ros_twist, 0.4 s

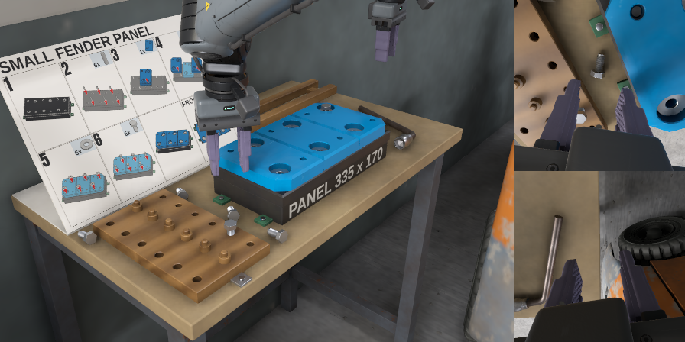R 289 -322 112, 0 0 -100, 17 -99 0, 40. L 218 274 82, 0 0 -100, -57 -82 0, 38. Base. Camera -362 831 511, 60 -64 -48, -74 -68 -1

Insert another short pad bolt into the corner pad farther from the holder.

right_twist: {linear: {x: 0.000, y: 0.000, z: 0.000}, angular: {x: 0.00, y: 0.00, z: 0.00}}
right_gripper: {position: 0.040}
left_twist: {linear: {x: -0.012, y: 0.007, z: -0.082}, angular: {x: 0.00, y: 0.00, z: 0.00}}
left_gripper: {position: 0.032}
cmd_vel: {linear: {x: 0.000, y: 0.000}, angular: {z: 0.000}}
